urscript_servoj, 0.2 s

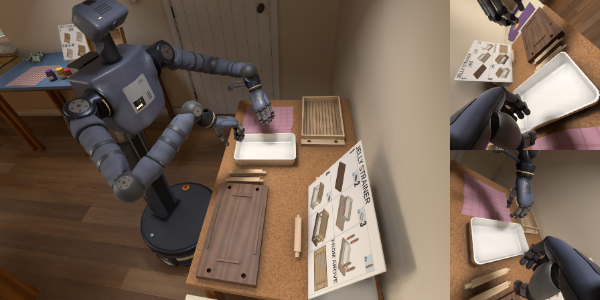R joints 68 27 -71 114 52 -70 18, 486 31 211, 19 -4 -98, 47 88 6, 28, tips 15 25 124, 21 67 125, 4 68 125, -12 68 122, -28 72 109. L joints 22 54 -22 110 67 -66 -34, 516 276 130, 21 13 -97, -51 86 0, 28, tips 15 -24 124, 21 -67 125, 4 -68 125, -12 -68 122, -27 -70 109. Torso joints 733. Base. Camera 932 -637 917, -43 59 -68, 88 45 -16
servoj([1.1792, 0.4646, -1.2452, 1.9918, 0.9067, -1.2260, 0.3117]) # right
rq_move(182) # right
set_thumb([0.015, 0.025, 0.124]) # right
set_index([0.021, 0.067, 0.125]) # right
set_middle([0.004, 0.068, 0.125]) # right
set_ring([-0.012, 0.068, 0.122]) # right
set_little([-0.028, 0.072, 0.109]) # right
servoj([0.3879, 0.9363, -0.3868, 1.9241, 1.1671, -1.1528, -0.6016]) # left
rq_move(180) # left
set_thumb([0.015, -0.024, 0.124]) # left
set_index([0.021, -0.067, 0.125]) # left
set_middle([0.004, -0.068, 0.125]) # left
set_ring([-0.012, -0.068, 0.122]) # left
set_little([-0.027, -0.070, 0.109]) # left
set_torso([0.733])
set_base([0.000, 0.000, 0.0000])

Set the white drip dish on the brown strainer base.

servoj([1.1687, 0.4158, -1.2956, 1.8440, 1.0138, -1.0775, 0.0020]) # right
rq_move(197) # right
set_thumb([0.015, 0.027, 0.124]) # right
set_index([0.021, 0.068, 0.125]) # right
set_middle([0.004, 0.067, 0.125]) # right
set_ring([-0.012, 0.067, 0.122]) # right
set_little([-0.027, 0.070, 0.109]) # right
servoj([0.4028, 0.9013, -0.4424, 1.8382, 1.2160, -1.1208, -0.8313]) # left
rq_move(198) # left
set_thumb([0.015, -0.026, 0.124]) # left
set_index([0.021, -0.066, 0.125]) # left
set_middle([0.004, -0.067, 0.125]) # left
